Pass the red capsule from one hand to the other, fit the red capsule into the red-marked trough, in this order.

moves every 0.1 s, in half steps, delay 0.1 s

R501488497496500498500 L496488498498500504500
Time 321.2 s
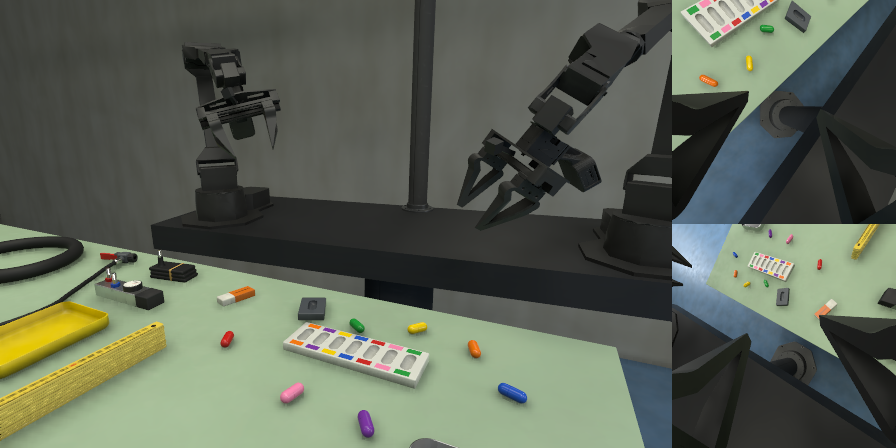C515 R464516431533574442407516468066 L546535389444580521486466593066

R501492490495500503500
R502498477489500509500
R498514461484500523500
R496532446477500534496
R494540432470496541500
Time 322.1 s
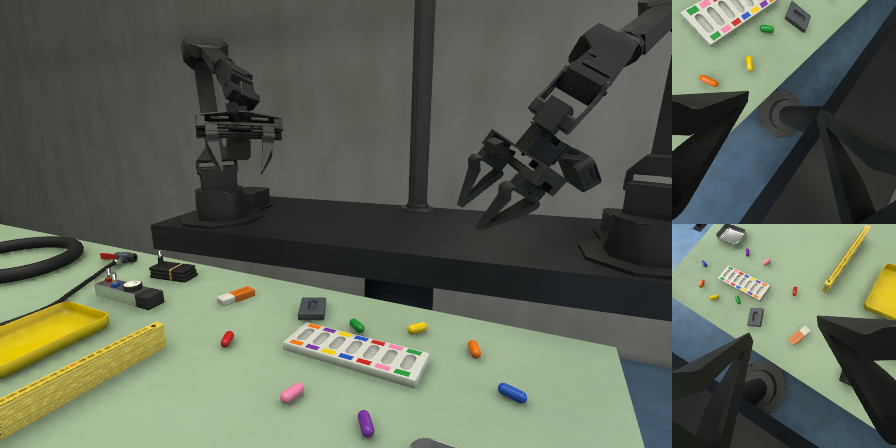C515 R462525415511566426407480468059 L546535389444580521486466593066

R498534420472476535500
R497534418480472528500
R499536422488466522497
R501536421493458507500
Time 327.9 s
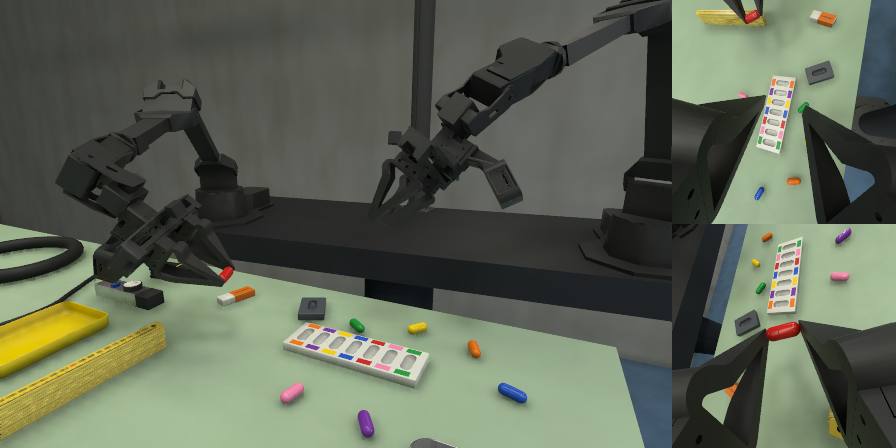C515 R466551375580560504488522403030 L508533374433574498542540581036

R507440496516512447500 L372474457426540522500
R505456497509508463500 L372476462429538520496
L378482470435532518500
R502480499502502489500 L386492486450524516500
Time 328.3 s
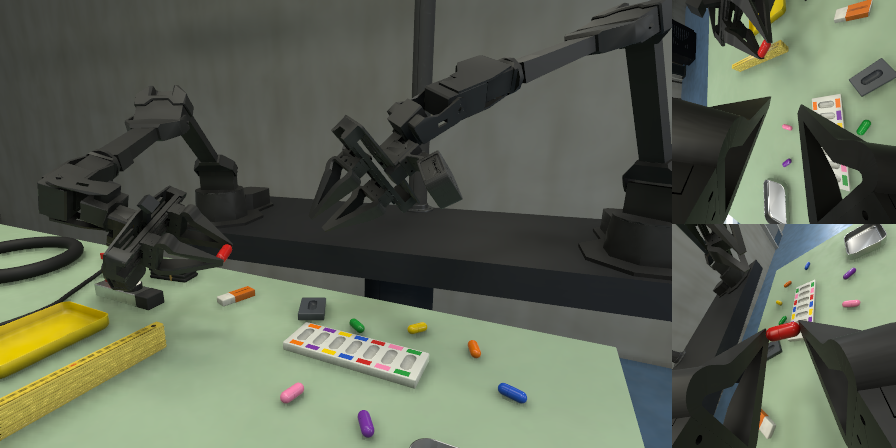C515 R467545374593537502489534406030 L490533368425565488552569550027

L398504504469516511500
L414510518
L432508520
L453500519
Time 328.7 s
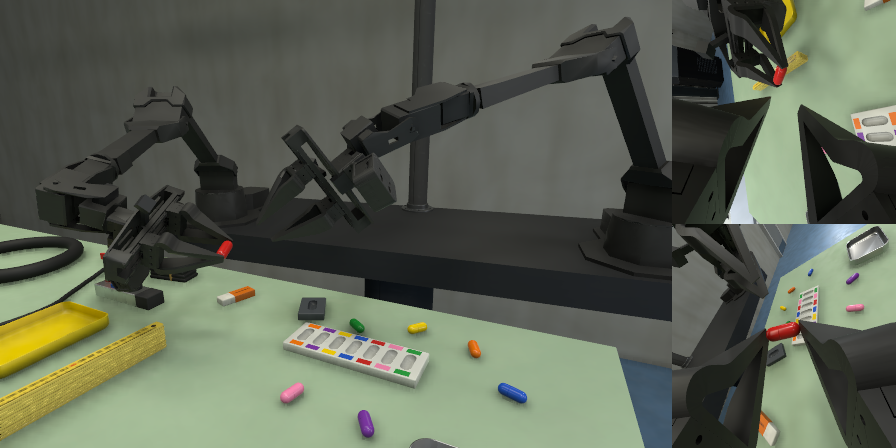C515 R467544374594535502489535407030 L474537368422560484553578534027

L472490511
hold
hold
hold
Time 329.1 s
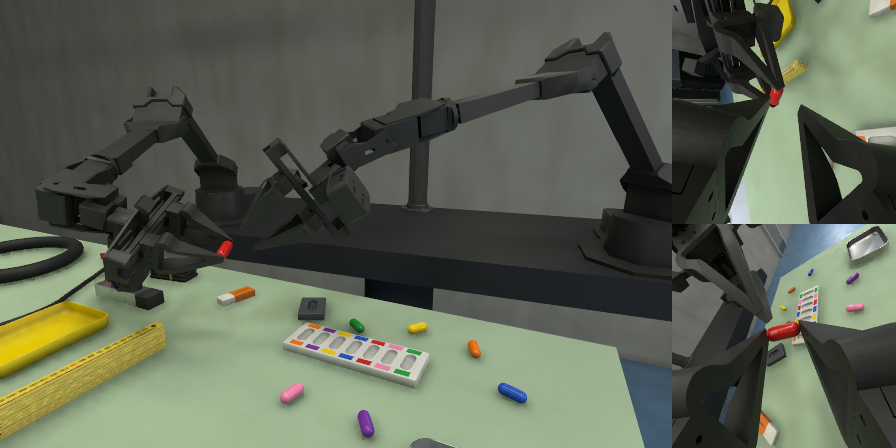C515 R467544374594535502489535407030 L471539369422560484553578533027

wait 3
L491478494496500505500
L488478486494500506500
L480480477493502507500
L474480471493502507500
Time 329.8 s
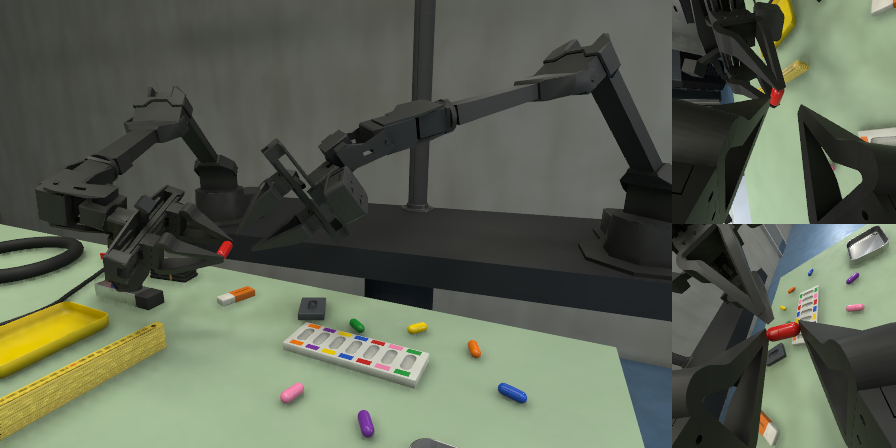C515 R467544374594535503489535407030 L471539368421560484553579532027

L470482476
L468486487
L472486497496500505500
L477486501
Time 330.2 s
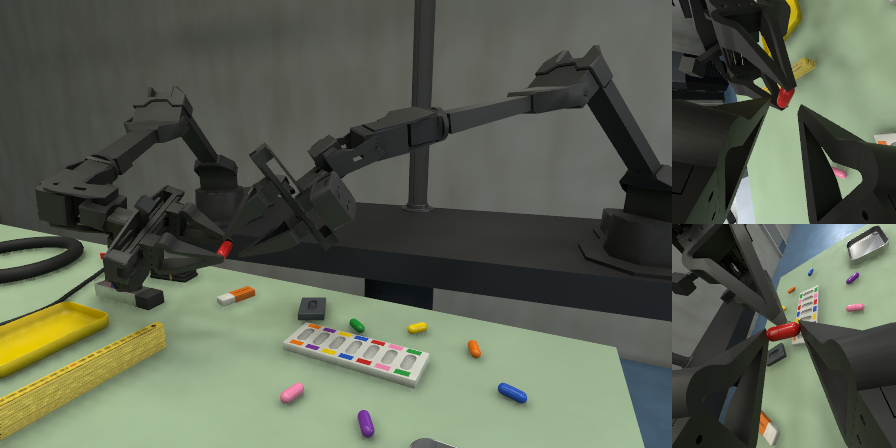C515 R467544374594535503489535407030 L467540366421559483552580530027

hold
hold
hold
L492474503
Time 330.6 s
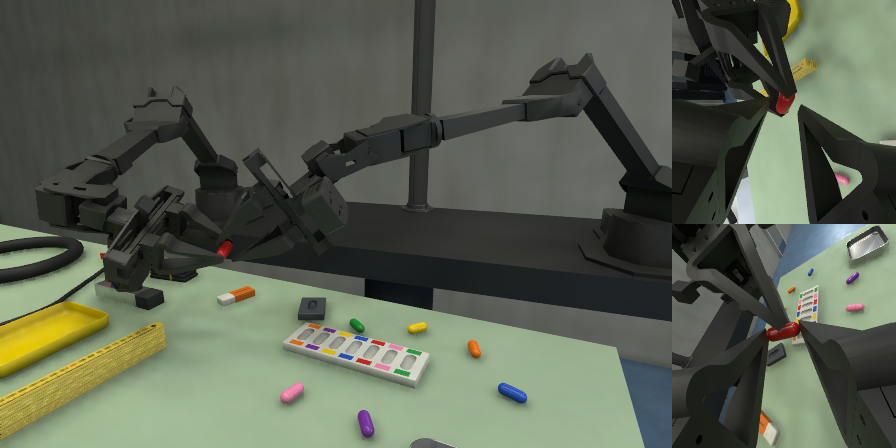C515 R467544374594535503489535407030 L465541366421559483553580530027

hold
hold
hold
L494474502499502506482
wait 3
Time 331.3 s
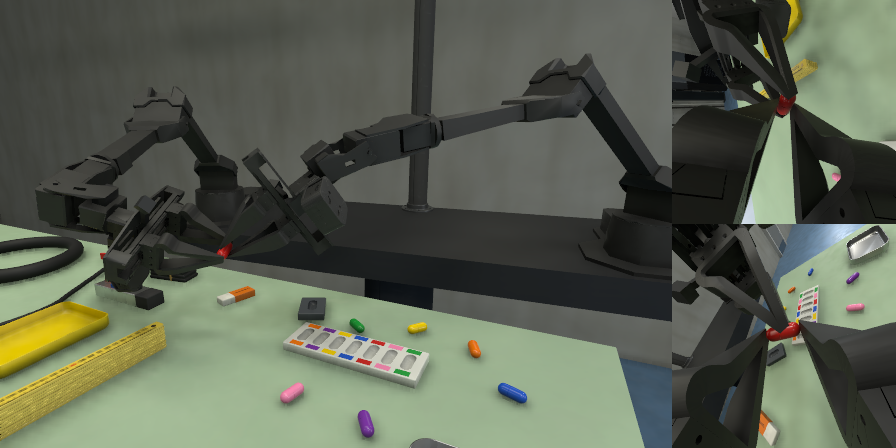C515 R467544374594535503489535407030 L465541366421558483553580530012

hold
L494474502498500504497
L496474501498500504497
L496474501498500504497
L494474502499500506505
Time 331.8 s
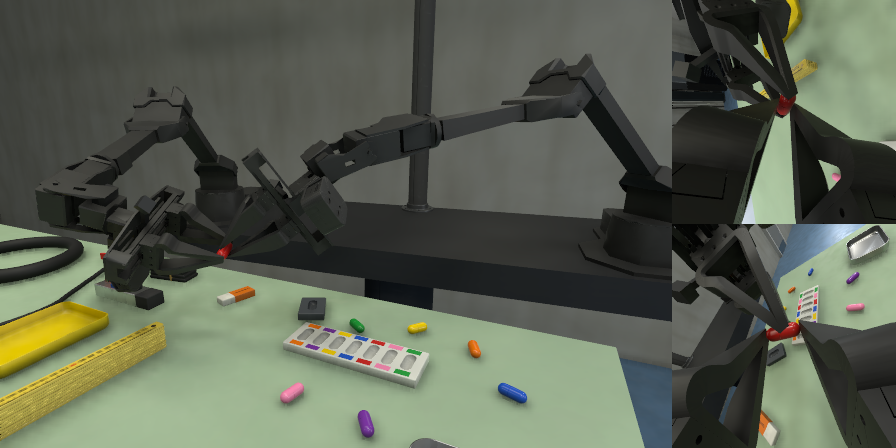C515 R467544374594535503490535407030 L465541366421559483553580530012

hold
hold
R499484498498500497519
hold
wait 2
